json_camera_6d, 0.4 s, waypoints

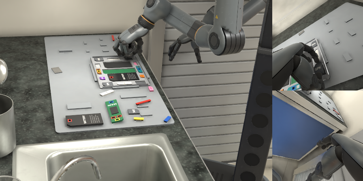R 206 -134 1901, -5 88 48, -99 -12 11, 96, tips 17 -13 122, 29 106 123, 6 107 125, -18 107 121. L -28 -133 1716, -1 82 58, 94 -20 29, 15, tips 17 -24 108, 26 -67 110, 6 -44 64, -13 -42 56. Camera 1546, 5 -88 -48
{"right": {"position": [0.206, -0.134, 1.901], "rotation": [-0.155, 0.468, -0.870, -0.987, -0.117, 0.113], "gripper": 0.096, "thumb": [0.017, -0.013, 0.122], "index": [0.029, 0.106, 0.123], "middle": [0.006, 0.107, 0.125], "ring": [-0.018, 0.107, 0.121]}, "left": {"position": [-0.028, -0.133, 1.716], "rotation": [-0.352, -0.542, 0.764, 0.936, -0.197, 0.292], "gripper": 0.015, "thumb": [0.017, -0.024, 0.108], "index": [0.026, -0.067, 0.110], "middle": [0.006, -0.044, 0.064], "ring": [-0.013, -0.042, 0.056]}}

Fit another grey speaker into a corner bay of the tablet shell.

{"right": {"position": [0.205, -0.134, 1.900], "rotation": [-0.155, 0.469, -0.869, -0.987, -0.117, 0.113], "gripper": 0.096, "thumb": [0.017, -0.013, 0.122], "index": [0.029, 0.106, 0.124], "middle": [0.006, 0.107, 0.125], "ring": [-0.018, 0.107, 0.121]}, "left": {"position": [-0.026, -0.131, 1.718], "rotation": [-0.362, -0.535, 0.763, 0.932, -0.205, 0.299], "gripper": 0.001, "thumb": [0.018, -0.028, 0.107], "index": [0.026, -0.061, 0.107], "middle": [0.006, -0.044, 0.063], "ring": [-0.013, -0.042, 0.056]}}
